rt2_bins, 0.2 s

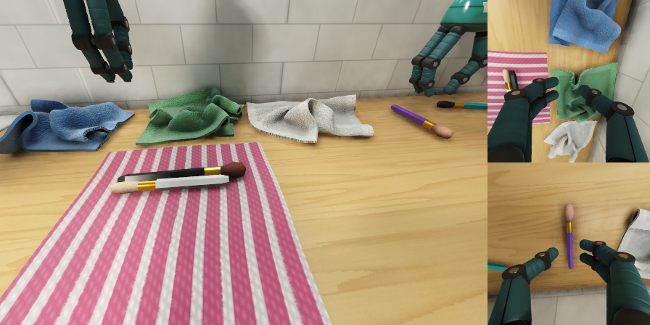R 514 -449 957, 0 0 -100, 11 99 0, 32, tips 0 -25 145, 12 24 146, -12 24 146. L 557 98 1005, 14 0 -99, 99 -6 14, 30, tips 0 24 146, 12 -23 147, -12 -23 147. Base. Head -11 35. Camera 194 -17 1061, 80 -16 -57, -19 -98 0

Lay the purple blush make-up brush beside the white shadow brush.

0 129 129 120 128 128 127 202 128 130 128 128 127 128 128 127 128 128 128 128 128 128 128 193 128 128 128 128 128 128 128 128 128 128 128 128 128 128
